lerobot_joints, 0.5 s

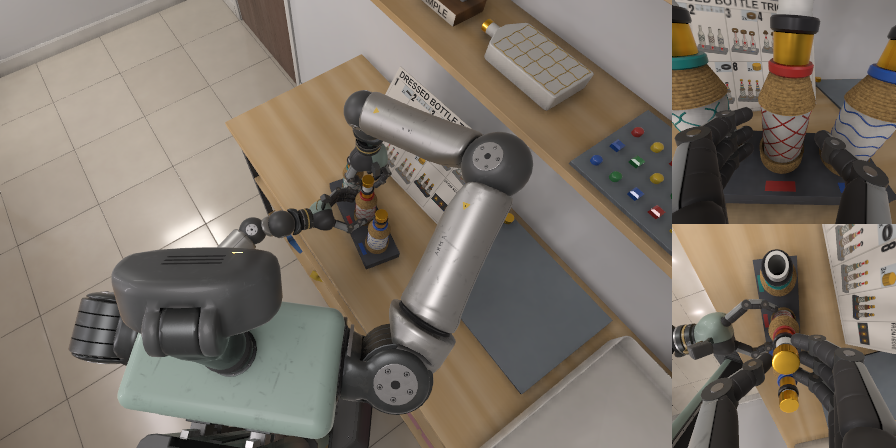R joints 123 23 -125 97 -66 25 -138, 561 -153 258, 3 -2 -100, 47 -88 3, 27, tips 0 -22 145, 23 17 146, 0 24 147, -23 17 146. L joints 13 14 -35 96 -32 -13 110, 548 -129 107, 46 -85 -26, -88 -47 -1, 71, tips 0 45 145, 23 -44 147, 0 -44 147, -23 -43 146. Torso joints 751. Base. Camera -3 -172 1155, 42 8 -90, 14 -99 -3
{"right_j1.pos": 123.1, "right_j2.pos": 23.3, "right_j3.pos": -124.9, "right_j4.pos": 97.4, "right_j5.pos": -66.3, "right_j6.pos": 25.3, "right_j7.pos": -137.9, "right_grip.pos": 22, "right_thumb_x.pos": 0.0, "right_thumb_y.pos": -21.5, "right_thumb_z.pos": 145.2, "right_index_x.pos": 23.0, "right_index_y.pos": 16.8, "right_index_z.pos": 145.9, "right_middle_x.pos": 0.0, "right_middle_y.pos": 23.6, "right_middle_z.pos": 147.3, "right_ring_x.pos": -23.0, "right_ring_y.pos": 16.8, "right_ring_z.pos": 145.9, "left_j1.pos": 13.3, "left_j2.pos": 13.5, "left_j3.pos": -35.2, "left_j4.pos": 95.8, "left_j5.pos": -32.5, "left_j6.pos": -13.2, "left_j7.pos": 110.4, "left_grip.pos": 57, "left_thumb_x.pos": 0.0, "left_thumb_y.pos": 45.4, "left_thumb_z.pos": 145.0, "left_index_x.pos": 23.0, "left_index_y.pos": -43.5, "left_index_z.pos": 146.5, "left_middle_x.pos": 0.0, "left_middle_y.pos": -43.6, "left_middle_z.pos": 146.6, "left_ring_x.pos": -23.0, "left_ring_y.pos": -43.4, "left_ring_z.pos": 146.4, "t1.pos": 750.8, "forward.pos": 0.0, "left.pos": 0.0, "turn_left.pos": 0.0}

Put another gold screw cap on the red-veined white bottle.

{"right_j1.pos": 121.1, "right_j2.pos": 23.4, "right_j3.pos": -125.3, "right_j4.pos": 97.7, "right_j5.pos": -65.0, "right_j6.pos": 23.1, "right_j7.pos": -137.4, "right_grip.pos": 8, "right_thumb_x.pos": 0.0, "right_thumb_y.pos": -15.1, "right_thumb_z.pos": 143.3, "right_index_x.pos": 23.0, "right_index_y.pos": 16.2, "right_index_z.pos": 145.7, "right_middle_x.pos": 0.0, "right_middle_y.pos": 15.3, "right_middle_z.pos": 145.3, "right_ring_x.pos": -23.0, "right_ring_y.pos": 15.3, "right_ring_z.pos": 145.9, "left_j1.pos": 15.3, "left_j2.pos": 10.6, "left_j3.pos": -36.3, "left_j4.pos": 91.8, "left_j5.pos": -31.3, "left_j6.pos": -13.5, "left_j7.pos": 108.8, "left_grip.pos": 37, "left_thumb_x.pos": 0.0, "left_thumb_y.pos": 33.4, "left_thumb_z.pos": 145.0, "left_index_x.pos": 23.0, "left_index_y.pos": -32.9, "left_index_z.pos": 146.6, "left_middle_x.pos": 0.0, "left_middle_y.pos": -33.4, "left_middle_z.pos": 146.6, "left_ring_x.pos": -23.0, "left_ring_y.pos": -32.8, "left_ring_z.pos": 146.4, "t1.pos": 750.8, "forward.pos": 0.0, "left.pos": 0.1, "turn_left.pos": 0.0}
